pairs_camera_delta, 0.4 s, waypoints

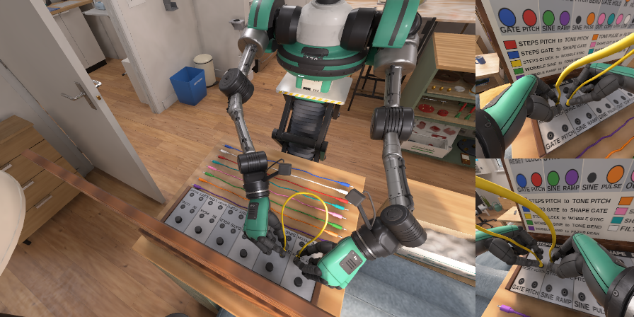R 108 218 524, 61 74 28, -53 64 -55, 0, tips 16 38 125, 16 54 126, 6 44 69, -10 40 62, -21 39 56. L 147 234 509, -47 28 84, 57 -63 53, 0, tips 17 -38 124, 17 -55 125, 6 -44 69, -10 -40 61, -21 -40 55. Base. Camera 635, -8 -67 -73

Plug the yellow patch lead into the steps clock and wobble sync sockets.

R: position x=+0 y=+12 z=+12 rotation rx=+1.0 ry=-0.5 rz=-0.3 thumb thumb_x=+0 thumb_y=+14 thumb_z=-4 index index_x=+2 index_y=-14 index_z=-5 middle middle_x=+0 middle_y=+0 middle_z=-4 ring ring_x=+0 ring_y=+0 ring_z=-3 little little_x=+0 little_y=+1 little_z=-2 | L: position x=+1 y=+12 z=+11 rotation rx=+0.1 ry=+0.7 rz=-0.5 thumb thumb_x=-1 thumb_y=-11 thumb_z=-4 index index_x=+1 index_y=+9 index_z=-4 middle middle_x=+0 middle_y=+0 middle_z=-3 ring ring_x=+0 ring_y=+0 ring_z=-3 little little_x=+0 little_y=+0 little_z=-2 | base forward=+0 left=+0 turn_left=+0.0
